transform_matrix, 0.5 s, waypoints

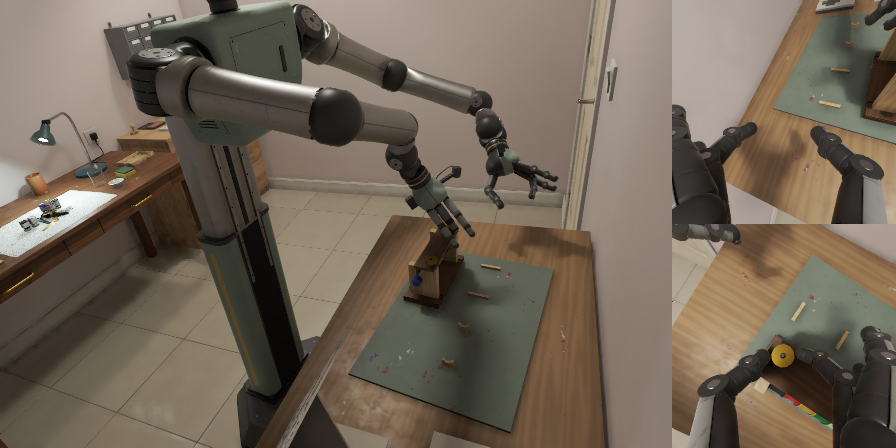R 504 148 137, 43 21 -88, 60 -80 10, 30, tips 0 -26 145, 23 88 139, 0 22 147, -23 88 140. L 631 303 146, 47 -68 -57, -89 -35 -30, 62, tips 0 40 145, 23 -102 129, 0 -39 146, -23 -96 134. Base. Camera 814 -811 762, -49 71 -51, 86 49 -15
right matrix: 0.679 0.598 0.427 0.504 0.566 -0.796 0.214 0.148 0.468 0.096 -0.879 0.137; gripper: 0.030; thumb: 0.000 -0.026 0.145; index: 0.023 0.088 0.139; middle: 0.000 0.022 0.147; ring: -0.023 0.088 0.140
left matrix: -0.004 -0.885 0.466 0.631 -0.644 -0.354 -0.678 0.303 0.765 -0.303 -0.569 0.146; gripper: 0.062; thumb: 0.000 0.040 0.145; index: 0.023 -0.102 0.129; middle: 0.000 -0.039 0.146; ring: -0.023 -0.096 0.134
base: 0.000 0.000 0.000

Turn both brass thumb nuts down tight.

right matrix: 0.683 0.599 0.418 0.505 0.571 -0.795 0.206 0.144 0.455 0.098 -0.885 0.156; gripper: 0.037; thumb: 0.000 -0.028 0.145; index: 0.023 0.102 0.130; middle: 0.000 0.026 0.147; ring: -0.023 0.102 0.130
left matrix: -0.343 -0.814 0.469 0.631 -0.730 -0.082 -0.678 0.304 0.590 -0.575 -0.566 0.145; gripper: 0.047; thumb: 0.000 0.031 0.145; index: 0.023 -0.103 0.129; middle: 0.000 -0.030 0.146; ring: -0.023 -0.102 0.130
